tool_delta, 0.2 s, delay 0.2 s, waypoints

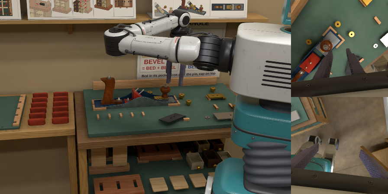R 682 380 1104, 0 100 0, 96 0 -27, 128. L 142 549 1343, -1 100 0, 90 0 -44, 42. Base. Camera 682, 2 42 91, 100 -4 0

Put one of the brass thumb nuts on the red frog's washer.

R500501501500500500500 L536549545499501513500 B500500500
